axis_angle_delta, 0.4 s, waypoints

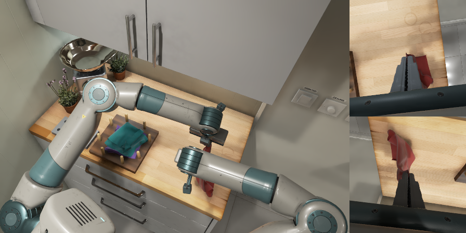R 493 -175 202, 47 -3 -88, 1 100 -3, 3. L 597 -174 203, 31 -2 -95, 0 -100 3, 2. Base. Camera 16 -230 1092, 57 20 -79, 41 -91 6

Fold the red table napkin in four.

right position: -0.1 3.0 -0.4; rotation: 0.56 0.83 -0.01 1.6; gripper: 0.5
left position: 0.1 3.1 -0.3; rotation: 0.66 0.75 0.00 1.3; gripper: 0.5
base: 0.0 0.0 0.0
